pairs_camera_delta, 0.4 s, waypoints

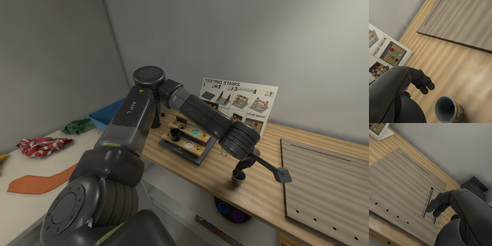R 494 230 127, 8 76 65, 51 -59 63, 61, tips 14 9 124, 24 85 126, 6 85 125, -10 40 66, -21 39 60. L 211 165 451, -4 78 62, -80 35 -49, 62, tips 15 -8 124, 24 -85 125, 6 -85 125, -10 -40 66, -21 -39 60. Base. Head 46 34. Camera 511, -3 -81 -59

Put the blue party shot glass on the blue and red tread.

R: position x=+0 y=+0 z=+0 rotation rx=+0.1 ry=-0.4 rz=-0.2 grip=+1 thumb thumb_x=+0 thumb_y=-1 thumb_z=+0 index index_x=+0 index_y=+0 index_z=+0 middle middle_x=+0 middle_y=+0 middle_z=+0 ring ring_x=+0 ring_y=+0 ring_z=+0 little little_x=+0 little_y=+0 little_z=-1 | L: position x=+2 y=+8 z=+2 rotation rx=+12.8 ry=-11.6 rz=+1.9 grip=-1 thumb thumb_x=+0 thumb_y=+1 thumb_z=+0 index index_x=+0 index_y=+0 index_z=+0 middle middle_x=+0 middle_y=+1 middle_z=+0 ring ring_x=+0 ring_y=+0 ring_z=+0 little little_x=+0 little_y=-1 little_z=+0 | base forward=+0 left=+0 turn_left=+0.0
